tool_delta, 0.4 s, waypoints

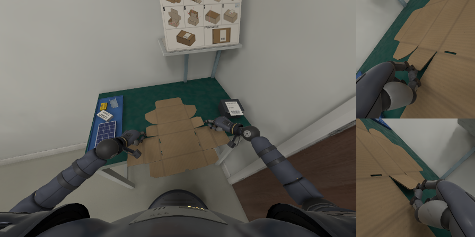R 210 610 402, -25 92 31, -61 -39 69, 0, tips 33 78 94, 28 104 123, 5 40 64, -10 38 59, -22 37 55. L -217 597 293, -2 100 9, -28 8 -96, 0, tips 32 -78 94, 28 -104 123, 6 -40 64, -10 -38 58, -22 -37 55. Base. Head 0 52. Camera 1368, 0 79 62, 100 0 0

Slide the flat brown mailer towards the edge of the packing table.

R569474477485501478500t500501501i501506498m500500500r500499501l500500500 L511471481480513519500t500500500i501494498m500500500r500500500l500500500 B500500500 E500499
